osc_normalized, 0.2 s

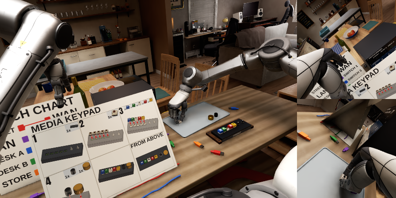R 659 12 20, 0 0 -100, -18 98 0, 3, tips 16 36 134, 17 64 136, 7 47 79, -11 43 70. L 534 453 333, 0 0 -100, -100 0 0, 104, tips 9 10 133, 25 -112 135, 7 -113 135, -11 -113 131. Base. Camera -8 359 516, 86 -26 -43, -34 -93 -13

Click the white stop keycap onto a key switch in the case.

[0.004, -0.001, 0.044, 0.000, 0.000, 0.000, 1.00, 0.003, 0.010, -0.004, 0.003, -0.010, -0.004, 0.000, 0.001, -0.011, 0.000, 0.000, -0.009, 0.000, 0.000, 0.000, 0.000, 0.000, 0.000, -1.00, 0.000, 0.000, 0.000, 0.000, 0.000, 0.000, 0.000, 0.000, 0.000, 0.000, 0.000, 0.000, 0.000, 0.000, 0.000]
